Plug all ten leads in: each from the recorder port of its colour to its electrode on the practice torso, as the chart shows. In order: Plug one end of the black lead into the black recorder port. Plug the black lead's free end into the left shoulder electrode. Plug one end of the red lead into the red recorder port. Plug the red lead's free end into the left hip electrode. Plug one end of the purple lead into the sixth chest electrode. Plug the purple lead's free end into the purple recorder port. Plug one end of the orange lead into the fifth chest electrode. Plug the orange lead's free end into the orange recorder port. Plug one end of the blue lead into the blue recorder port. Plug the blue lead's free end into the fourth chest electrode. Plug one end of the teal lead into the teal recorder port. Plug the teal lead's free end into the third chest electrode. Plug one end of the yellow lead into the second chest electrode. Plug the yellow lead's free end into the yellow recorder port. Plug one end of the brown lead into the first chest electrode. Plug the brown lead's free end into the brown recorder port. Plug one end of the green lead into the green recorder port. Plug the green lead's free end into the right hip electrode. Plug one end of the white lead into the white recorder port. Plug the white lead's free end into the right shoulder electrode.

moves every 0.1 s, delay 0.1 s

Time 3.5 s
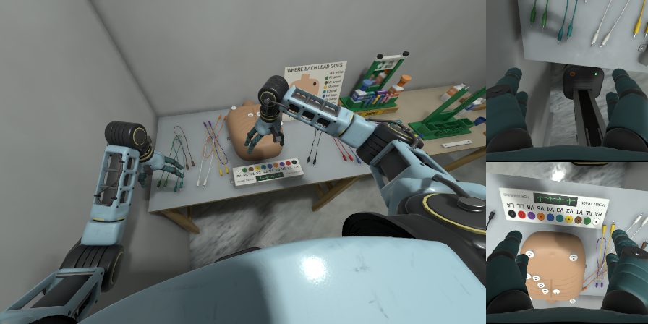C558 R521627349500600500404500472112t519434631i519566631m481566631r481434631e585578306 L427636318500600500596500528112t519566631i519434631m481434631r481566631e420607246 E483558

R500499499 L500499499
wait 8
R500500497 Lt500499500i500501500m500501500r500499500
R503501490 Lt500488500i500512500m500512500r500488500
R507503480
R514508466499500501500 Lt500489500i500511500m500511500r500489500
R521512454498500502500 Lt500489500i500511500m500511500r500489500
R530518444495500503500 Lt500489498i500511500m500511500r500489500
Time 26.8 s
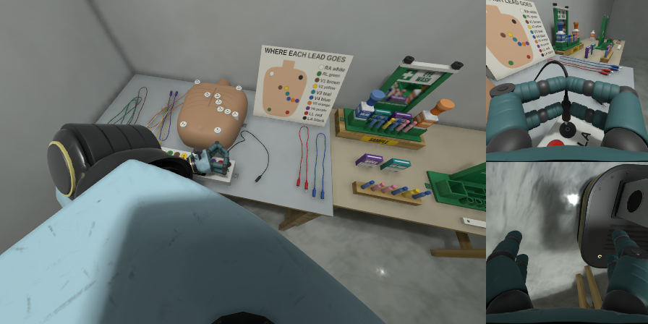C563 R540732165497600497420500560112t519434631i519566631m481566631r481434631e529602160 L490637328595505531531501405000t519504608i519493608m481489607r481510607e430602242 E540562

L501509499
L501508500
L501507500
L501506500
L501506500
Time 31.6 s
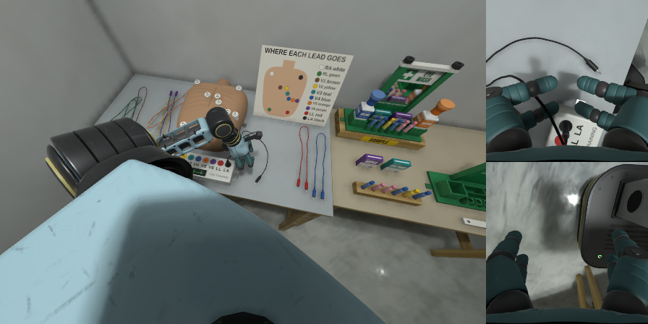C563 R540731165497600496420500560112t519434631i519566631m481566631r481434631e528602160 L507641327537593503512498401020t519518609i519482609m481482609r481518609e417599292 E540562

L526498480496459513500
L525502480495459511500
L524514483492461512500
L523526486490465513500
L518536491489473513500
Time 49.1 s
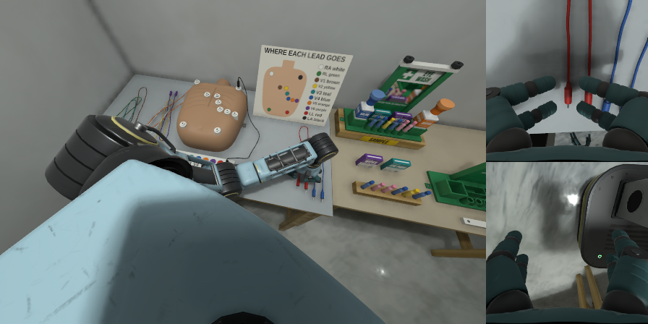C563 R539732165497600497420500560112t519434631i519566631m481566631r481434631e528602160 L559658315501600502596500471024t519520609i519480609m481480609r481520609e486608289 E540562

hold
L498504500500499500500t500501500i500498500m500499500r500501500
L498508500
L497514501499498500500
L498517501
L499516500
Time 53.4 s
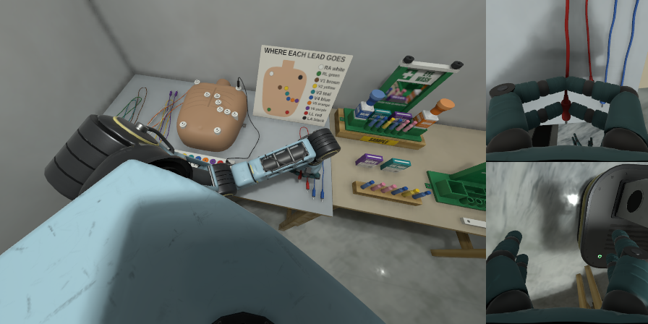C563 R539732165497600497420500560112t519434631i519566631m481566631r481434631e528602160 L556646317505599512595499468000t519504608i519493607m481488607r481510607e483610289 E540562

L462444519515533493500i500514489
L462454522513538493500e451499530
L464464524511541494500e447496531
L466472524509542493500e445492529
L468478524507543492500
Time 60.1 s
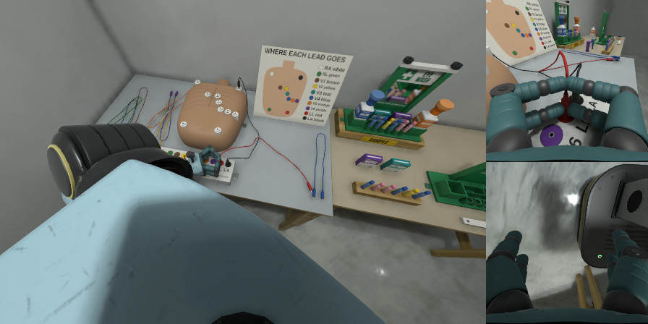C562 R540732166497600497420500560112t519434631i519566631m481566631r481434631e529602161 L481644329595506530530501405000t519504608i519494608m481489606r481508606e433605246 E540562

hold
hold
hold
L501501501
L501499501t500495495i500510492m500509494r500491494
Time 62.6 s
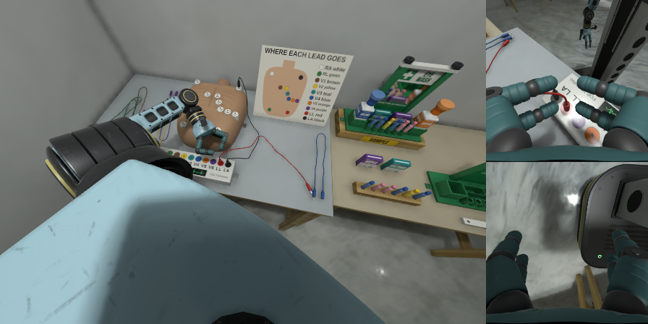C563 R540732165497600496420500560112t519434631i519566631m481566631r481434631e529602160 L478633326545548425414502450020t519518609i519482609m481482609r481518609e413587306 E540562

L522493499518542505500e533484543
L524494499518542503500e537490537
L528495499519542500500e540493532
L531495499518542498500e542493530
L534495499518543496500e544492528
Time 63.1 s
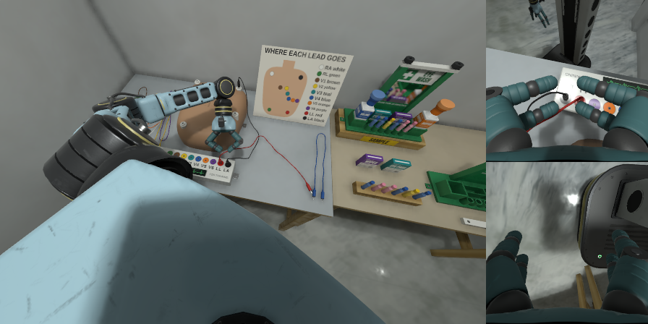C563 R540732165497600496420500560112t519434631i519566631m481566631r481434631e528602160 L486631326497568426400501505020t519518609i519482609m481482609r481518609e426581323 E540562

L537496500517543494500e545490526
L539497500517543492500e546487524
L541498501515543491500e546484521
L544498501514544489500e547481519
L546499500512544488500e547478517
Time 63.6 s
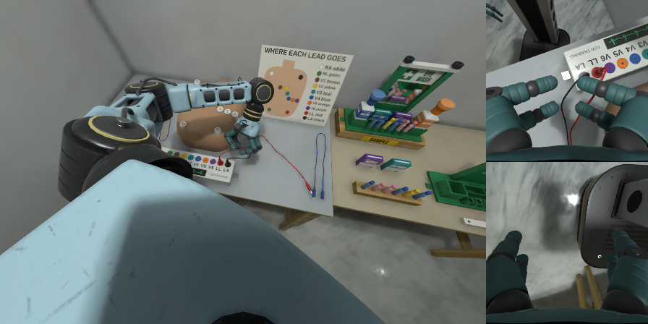C563 R539731165497600496420500560112t519434631i519566631m481566631r481434631e528602160 L499630326468583454419501559020t519518609i519482609m481482609r481518609e443577333 E540562

L549500499511544487500e546483512
L551501497509544486500
L554503494507544486500
L556506490505544485500
L559509484503544485500
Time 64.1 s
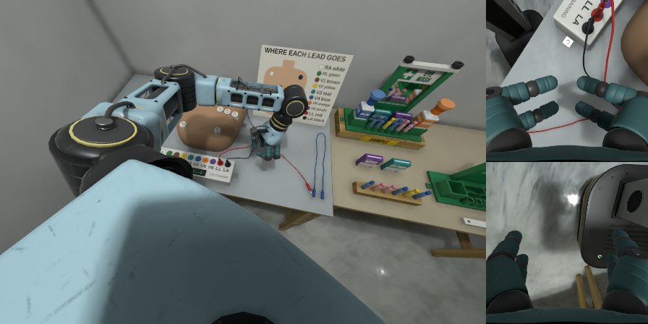C563 R539731165497600496420500560112t519434631i519566631m481566631r481434631e528602160 L517631327465593487466501594020t519518609i519482609m481482609r481518609e461572337 E540562

L562511479501545486500
L564514474499545487500
L564516471498545487500
L563519470497545488500
L560522472496546488500
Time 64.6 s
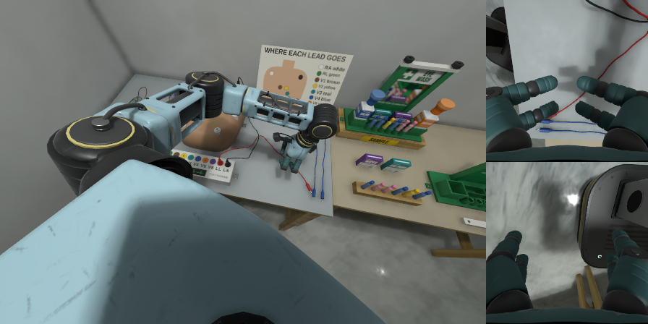C563 R539731165497600496420500560112t519434631i519566631m481566631r481434631e528602160 L541636320479598504525501597020t519518609i519482609m481482609r481518609e478573333 E540562

L555524476495546490500
L549526480494546491500
L537528487493545492500
L525529492493543493500
L513530495495539495500e507506492
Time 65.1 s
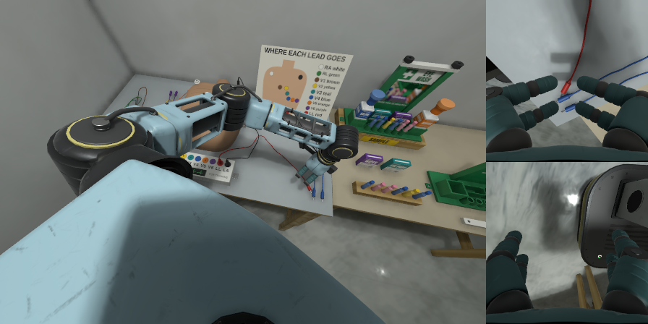C563 R539731165497600497420500560112t519434631i519566631m481566631r481434631e528602160 L562645312494600505576501565020t519518609i519482609m481482609r481518609e492576326 E540562

L506529498497533497500
L501525499498523498500
L499520499
L499512499
L499506499500502499500
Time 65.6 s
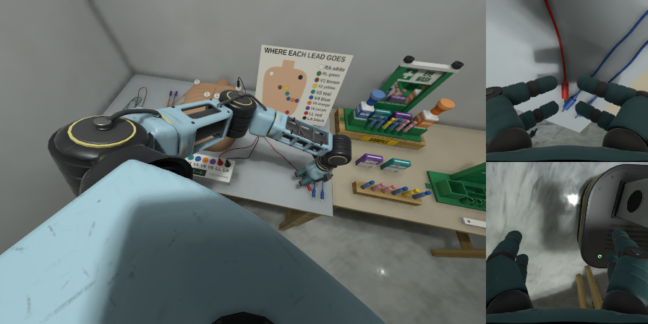C563 R539732165497600497420500560112t519434631i519566631m481566631r481434631e528602160 L566656311499600502596501529020t519518609i519482609m481482609r481518609e495578323 E540562

hold
hold
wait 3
L498500499
L498499499
hold
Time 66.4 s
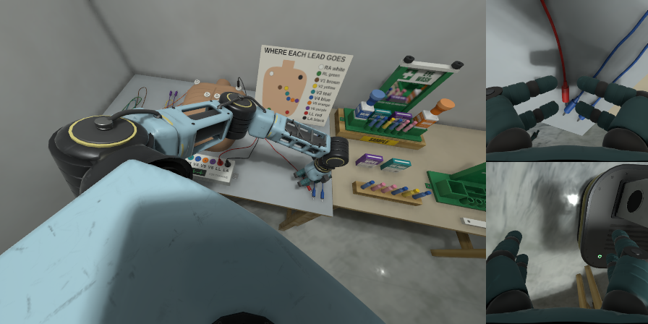C563 R539732165497600497420500560112t519434631i519566631m481566631r481434631e528602160 L566657310499600502596500527020t519518609i519482609m481482609r481518609e495579322 E540562

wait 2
L498504500
L498509499500499500500
L498515499
L498519499
L498519500500499499500
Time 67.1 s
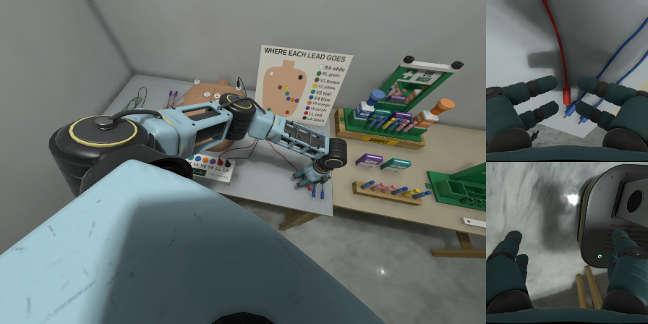C563 R539732165497600497420500560112t519434631i519566631m481566631r481434631e528602160 L566659310499600501596500527020t519518609i519482609m481482609r481518609e495580322 E540562

L498518500
L498515500
L499512500
L499508500
hold
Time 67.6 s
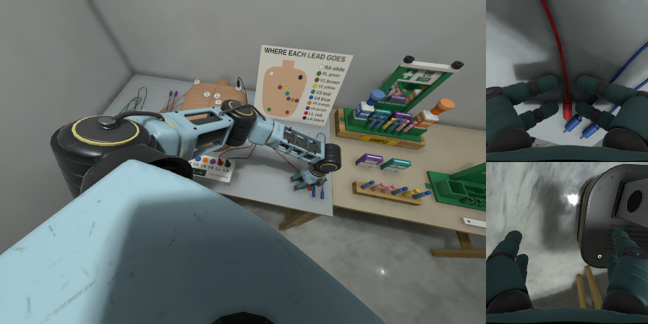C563 R539732165497600497420500560112t519434631i519566631m481566631r481434631e528602160 L565666310500600501596500528020t519518609i519482609m481482609r481518609e495583319 E540562

Lt500495501i500505501m500504501r500496501
hold
Lm500504501r500496501
Lt500495500i500504500m500504501r500496501
Lt500495500i500505500m500504501r500496501
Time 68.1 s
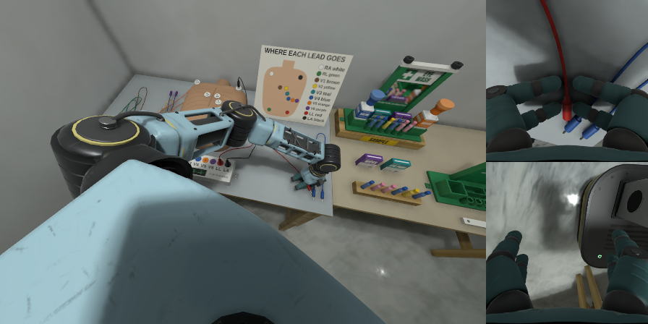C563 R539732165497600497420500560112t519434631i519566631m481566631r481434631e528602160 L566666311500600501596499528010t519513609i519487609m481486608r481514608e495583319 E540562

Lm500504501r500496501
Lt500496501i500504501m500499501r500501501
L499504500t500495501i500504501m500498501
Li500505501
Lt500495500i500505500
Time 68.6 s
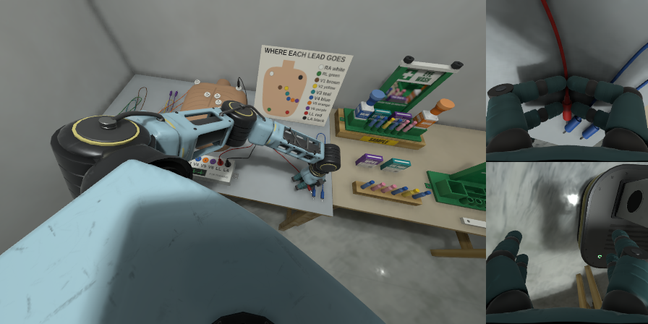C563 R539732165497600497420500560112t519434631i519566631m481566631r481434631e528602160 L566666310500600501596499528000t519507609i519492609m481488608r481513608e495583320 E540562

Lt500498498i500503498m500502499r500498499
Lt500494495i500508493m500509494r500491494
Lt500491492i500514488m500515490r500486490
Lt500490492i500515487m500515489r500485489
hold
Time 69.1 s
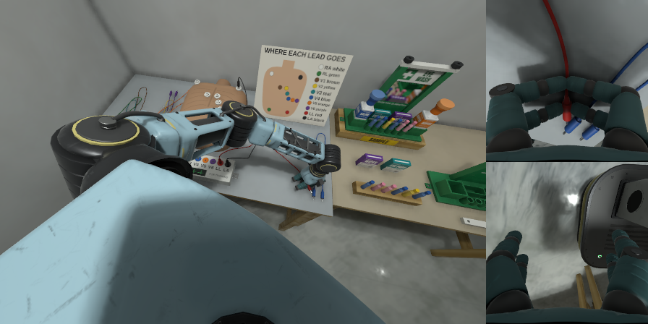C563 R539732165497600497420500560112t519434631i519566631m481566631r481434631e528602160 L566666310500600502596499528000t519505608i519493608m481489607r481511607e495583319 E540562

Li500514489
hold
hold
L499495500
L498485500
L497469502
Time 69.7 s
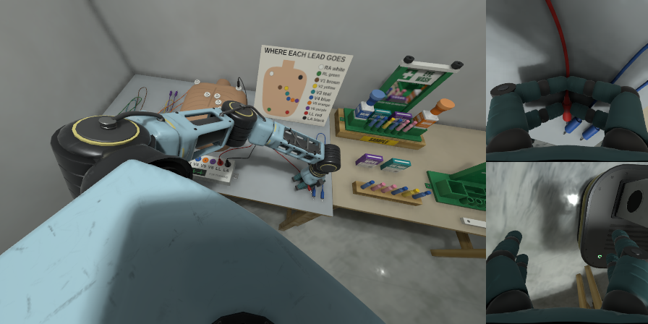C563 R539732165497600497420500560112t519434631i519566631m481566631r481434631e528602160 L565666310500600501596500528000t519505608i519494608m481490607r481511607e495583319 E540562

L494453504
L484442512
L473435520
L462434529e459468536
L456435534
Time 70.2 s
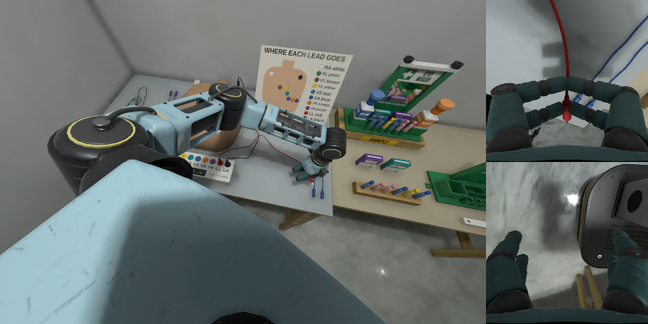C563 R539732165497600497420500560112t519434631i519566631m481566631r481434631e528602160 L561647314501600502596499528000t519505608i519494608m481489607r481511607e489577327 E540562

L451438537499500501500
L448441539
L446443541500500502500
L445445541503500503500
L444447542507500504500
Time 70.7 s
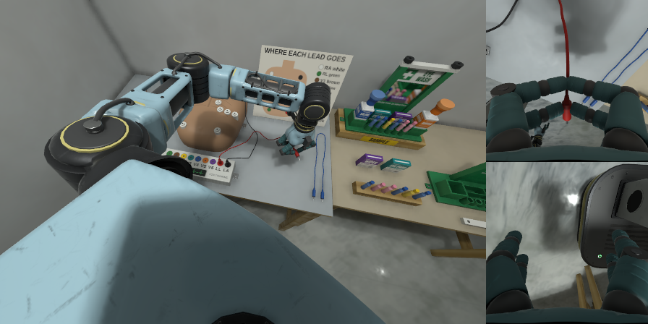C563 R539732165497600497420500560112t519434631i519566631m481566631r481434631e528602160 L542625329501600502596499528000t519505608i519494608m481489607r481511607e469565339 E540562

L444449542511500505500
L443450542516500506500
L442452542519500507500
L442453543523500508500
L441455543526500509500
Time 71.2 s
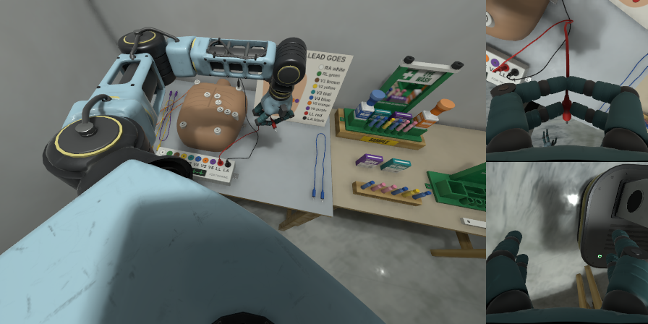C563 R539732165497600496420500560112t519434631i519566631m481566631r481434631e528602160 L521606345496598519596499528000t519505608i519494608m481489607r481511607e449555341 E540562

L441457544529500510500
L440459544532499511500
L439462544535499512500
L439465544538499513500
L440472544541499514500
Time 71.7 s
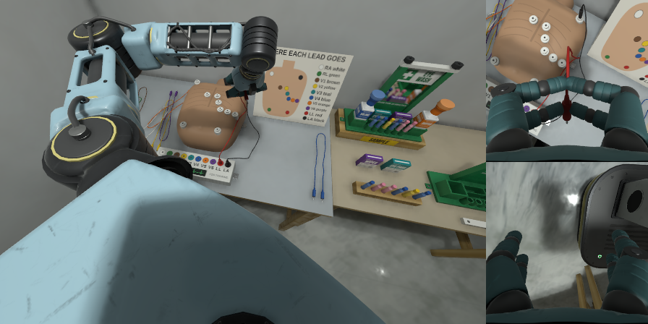C563 R539732165497600496420500560112t519434631i519566631m481566631r481434631e528602160 L499590364485582555596499528000t519505608i519494608m481489607r481511607e432549336 E540562

L444480541543499514500
L456491534542500514500
L469503524539501513500
L482521512536505511500
L490538499532512508500
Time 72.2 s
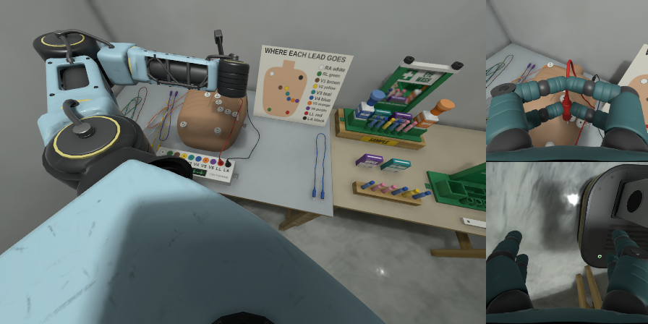C563 R540732165497600497420500560112t519434631i519566631m481566631r481434631e529602160 L480584379474540588596500528000t519505608i519494608m481489607r481510607e420550329 E540562

L492550483527521506500
L490555469522528504500
L488557458517533502500
L488557454512533500500
L490554459507527500500
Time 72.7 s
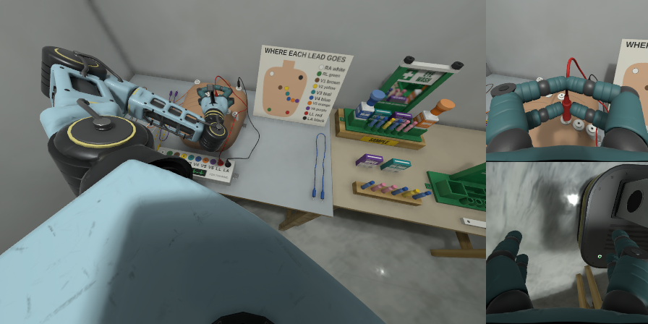C563 R540732165497600496420500560112t519434631i519566631m481566631r481434631e529602160 L477602371500507600600501500000t519505608i519494608m481489607r481510607e415556325 E540562

L493548468503518500500
L496536480501510500500
L499523490
L500512496
hold
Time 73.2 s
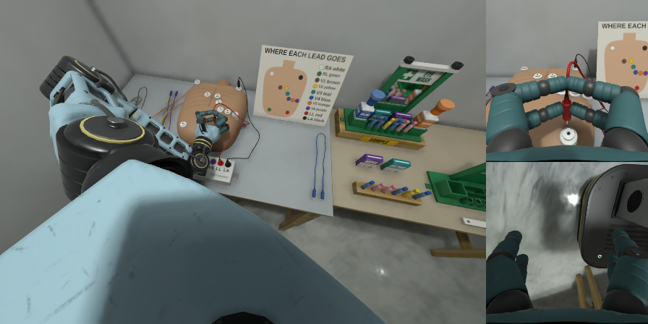C563 R540732165497600496420500560112t519434631i519566631m481566631r481434631e529602160 L475617362521502598598501479000t519505608i519494608m481489607r481510607e414560324 E540562

hold
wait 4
L502499500
hold
hold
hold
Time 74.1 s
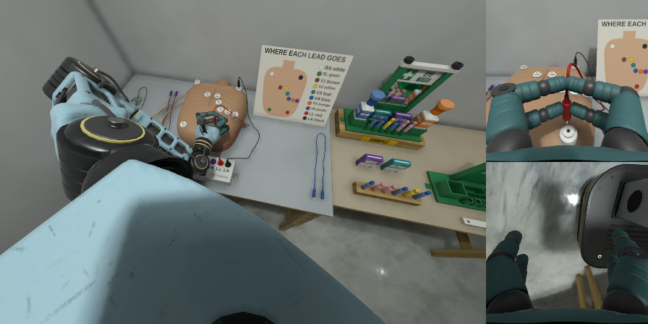C563 R540732165497600497420500560112t519434631i519566631m481566631r481434631e529602160 L475618362521502598598501479000t519505608i519494608m481489607r481510607e415561324 E540562

hold
L501503499
L502507499
L502510499
L502511499
L501510499
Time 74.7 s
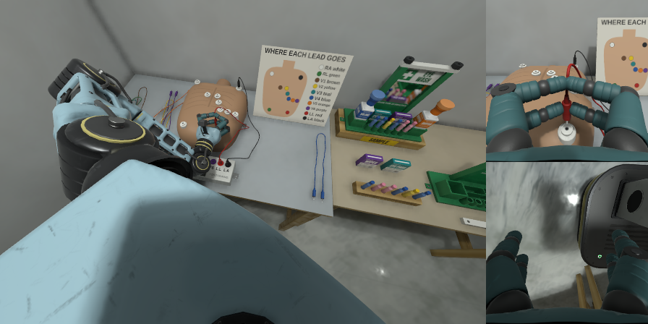C563 R540732165497600497420500560112t519434631i519566631m481566631r481434631e529602160 L476620362521502598598501479000t519505608i519494608m481489607r481510607e416562325 E540562

L501508499
L500507499
L501506500
hold
hold
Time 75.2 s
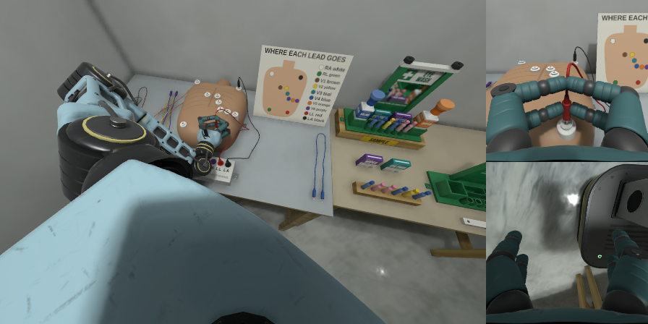C563 R540732165497600497420500560112t519434631i519566631m481566631r481434631e529602160 L476623361521502598598501479000t519505608i519494608m481489608r481510607e418564326 E540562

hold
hold
L500502499
L500503499
L500505499
L500507499
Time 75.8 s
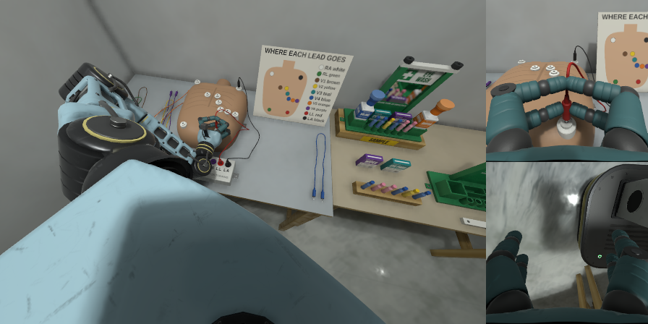C563 R540732165497600497420500560112t519434631i519566631m481566631r481434631e529602160 L476624361521502598598501479000t519505608i519494608m481489608r481510607e418565326 E540562

L500508499
L501508500
L501508500
L500508500
hold
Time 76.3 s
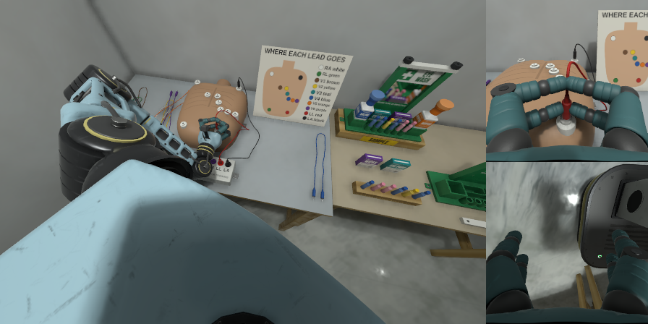C562 R540732166497600497420500560112t519434631i519566631m481566631r481434631e529602161 L476626362521502598598501479000t519505608i519494608m481489608r481510607e419566327 E540562

L500506501
hold
hold
hold
L501501500
L501499500t500496496i500508493m500509493r500492494
